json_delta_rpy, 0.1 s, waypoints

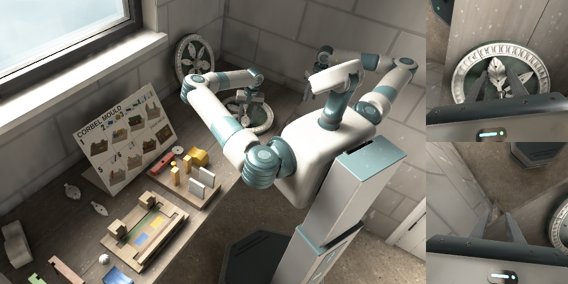R 485 -483 87, 0 0 -100, 30 96 0, 41. L 543 -106 40, 0 0 -100, 61 79 0, 50. Base. Camera -373 756 1116, 57 -42 -71, -53 -84 7

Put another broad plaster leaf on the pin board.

{"right": {"position": {"x": 0.1, "y": 0.4, "z": 0.2}, "rotation": {"roll": -0.4, "pitch": 0.1, "yaw": 0.4}}, "left": {"position": {"x": 0.4, "y": 0.0, "z": -11.0}, "rotation": {"roll": -0.3, "pitch": -0.1, "yaw": 0.1}, "grip": 0.32}}
